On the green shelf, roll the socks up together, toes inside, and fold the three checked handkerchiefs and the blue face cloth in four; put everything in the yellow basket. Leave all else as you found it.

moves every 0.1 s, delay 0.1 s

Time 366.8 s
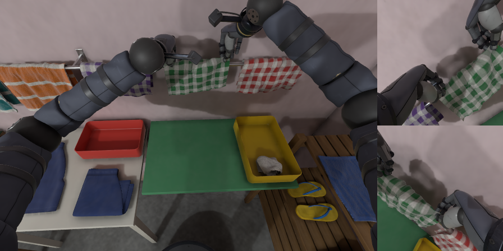C550 R533574390498599510480489597000t515541623i521556625m504557625r487552621l472554609e594559311 L487574384504587549493549413003t515462624i521444626m504444625r487444622l472442609e416577307 E500550

L501498501496500501500t500502500i500499500m500498500r500498500l500498500
L501498501496500501500t500508500i500492500m500492500r500492500l500492500
L501498501495500500500t500501500i500499500m500499500r500499500l500499500
L501497501496500500500t500508500i500492500m500493500r500492500l500492500
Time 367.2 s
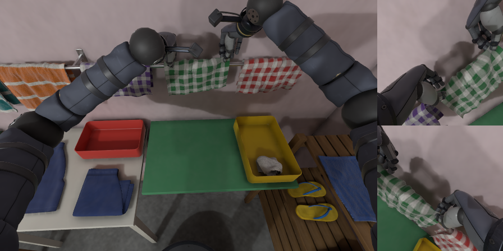C550 R533574390498599510480489597000t515541623i521556625m504557625r487552621l472553609e594559311 L488574384503590543493543410015t515468624i521438626m504438625r487438622l472436609e418574309 E500550

L501498501496500501500t500501500i500499500m500499500r500499500l500499500
L500499501495500501500t500508500i500492500m500492500r500492500l500492500
L500498501495500500500t501501500i500499500m500499500r500499500l500499500
L501498501496500500500t501508500i500492500m500492500r500492500l500492500
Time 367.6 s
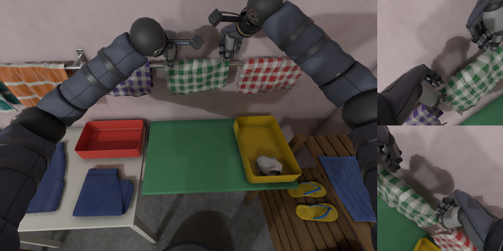C550 R533574390498599510480489597000t515541623i521556625m504557625r487552621l472553609e594559311 L488573385503593536493536407026t514473624i521433626m504433625r487432622l472430609e420572310 E500550

L501498501496500501500t500501500i500499500m500499500r500499500l500499500
L501500502496500501500t500508500i500493500m500493500r500493500l500493500
L500502502496500500500m500495500
L500505502497500500500
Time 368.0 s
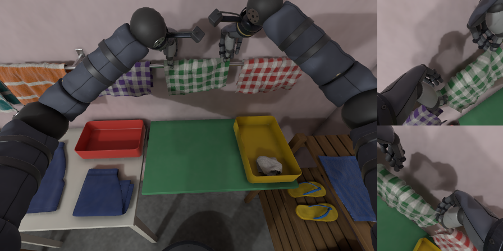C550 R533574390498599510480489597000t515541623i521556625m504557625r487552621l472553609e594559311 L488573385502595530492530405036t515479624i521427626m504427625r487427622l472425609e422570311 E500550

L500507502
L501510502
L500511503
L500511503
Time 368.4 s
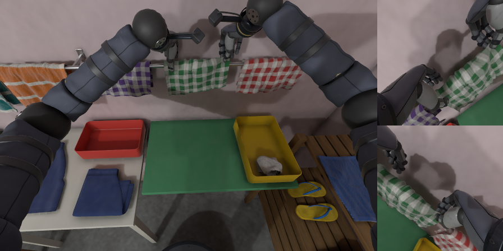C550 R533574390498599510480489597000t515541623i521556625m504557625r487552621l472553609e594559311 L488576386502596527492527404046t515484624i521423626m504423625r487422622l472420609e423571311 E500550

L500508502
L500504501
hold
hold
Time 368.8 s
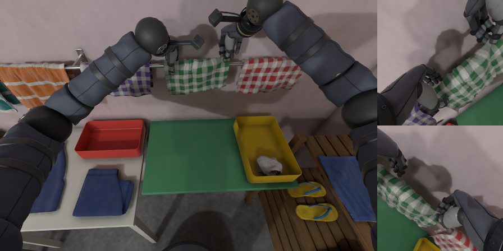C550 R533574390498599510480490597000t515541623i521556625m504557625r487552621l472553609e594559311 L488579387502596527492527404046t515484624i521423626m504423625r487422622l472420609e423573311 E500550

L500500500
hold
hold
L500500499
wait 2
Lt500497500i500503500m500501500r500502500l500501500
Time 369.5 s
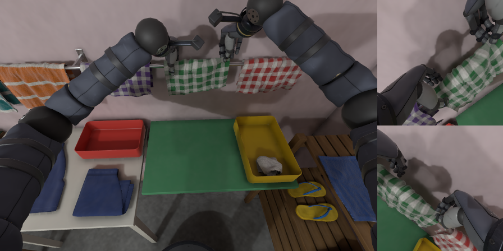C550 R533574390498599510480489597000t515541623i521556625m504557625r487552621l472553609e594559311 L488580387502596527492527404046t515484624i521423626m504423625r487422622l472420609e423573311 E500550

Lt500496500r500503500l500503500
Lt500498500i500502500l500502500
Lt500495500i500506500m500505500r500506500l500504500
Lr500506500l500504500
Lt500496500m500505500l500504500
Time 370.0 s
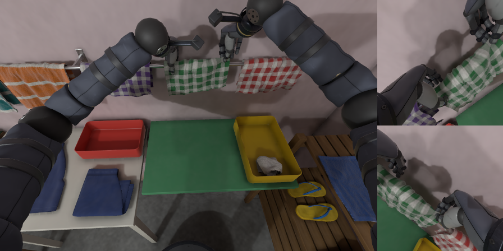C550 R533574390498599510480490597000t515541623i521556625m504557625r487552621l472553609e594559311 L488580387502596527492527404037t515479624i521428626m504426625r487428622l472424609e423573311 E500550

Lt500501500m501500500l500504500
Lt500496499i500503499m500501500
Lt500496500i500502500m500504500r500502500l500503500
Li500506500r500506500l500505500
Lt500497500m500505500l500505500
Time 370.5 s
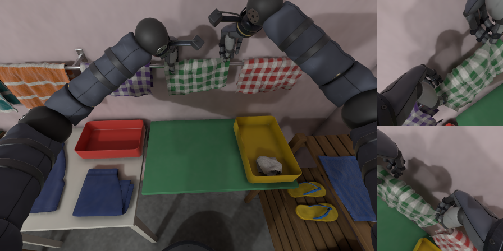C550 R533574390498599510480490597000t515541623i521556625m504557625r487552621l472553609e594559311 L488580387502596527492527404029t515475624i521433625m504429625r487431622l472429609e423573311 E500550

Lt500496500m500505500l500504500
Lt500499500m500502500r500502500l500503500
Lt500496499i500503499r500505500l500505500
Lt500497500i500502500m500503500r500502500l500502500
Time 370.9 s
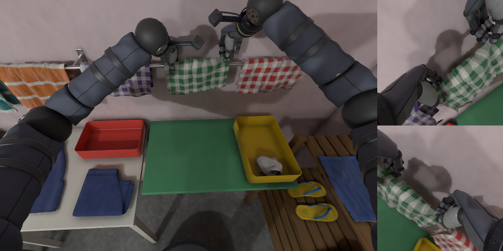C550 R533574390498599510480490597000t515541623i521556625m504557625r487552621l472553609e594559311 L488580387502596527492527404020t515471624i521437626m504435625r487437622l472434609e423573311 E500550

Lt500497500i500505500m500505500r500504499l500505500
Lt500498501i500505500
Lt499497500m500505500
Lt499495500
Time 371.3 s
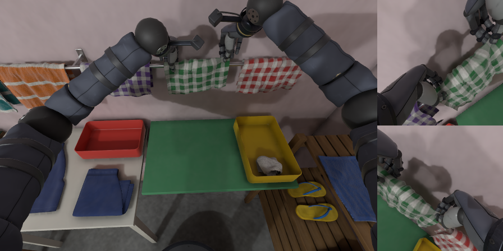C550 R533574390498599510480490597000t515541623i521556625m504557625r487552621l472553609e594559311 L488579387502596527492528404015t516469624i521438626m504439625r487441621l472440609e423573311 E500550

Lt500497499i500506498m500501499r500505500l501504500
L500500499t500492498i500509498m500502499r500506500l500505500
Lt501487496i499511497m500504498
Li499511497
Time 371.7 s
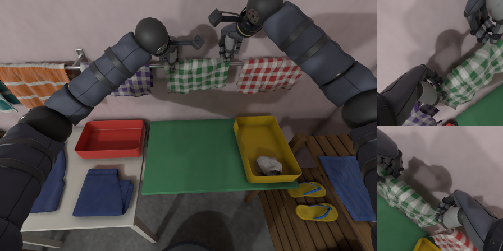C550 R533574390498599510480490597000t515541623i521556625m504557625r487552621l472553609e594559311 L488579387502596527492528404014t515468625i522439626m504440625r487443622l472443610e423573311 E500550

hold
hold
hold
hold
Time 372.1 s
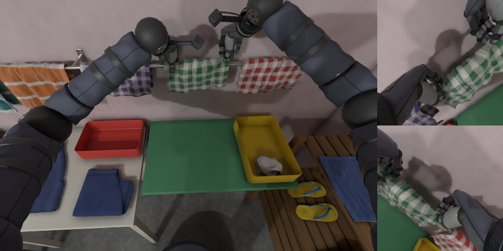C550 R533574390498599510480490597000t515541623i521556625m504557625r487552621l472553609e594559311 L488579387502596527492527404013t516468625i521439627m504440625r486444623l472445609e423573311 E500550

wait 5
L500499499
L500498498
hold
L500497498r501504498
L500496497
L500495497
L500495497
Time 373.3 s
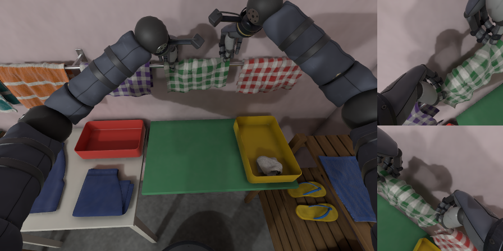C550 R533574390498599510480490597000t515541623i521556625m504557625r487552621l472553609e594559310 L488579387502596527492527404013t516468625i521439627m504440625r487443622l472445609e423572311 E500550

L500495497r501503499
L500495497
L500496497
L500498498
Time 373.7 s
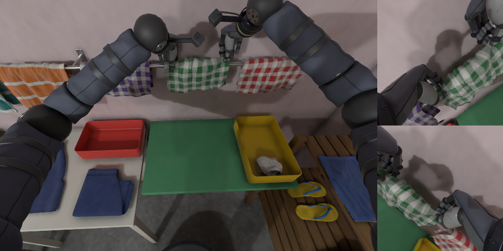C550 R533574390498599510480490597000t515541623i521556625m504557625r487552621l472553609e594559311 L488577387502596528492528404010t516465624i521440627m504441625r487445622l472445609e423572311 E500550

L500500499t500499500i500506498
L500500500l500501500
L499499500t500499500i500505498
L499499499t500497499i499505498m500501500
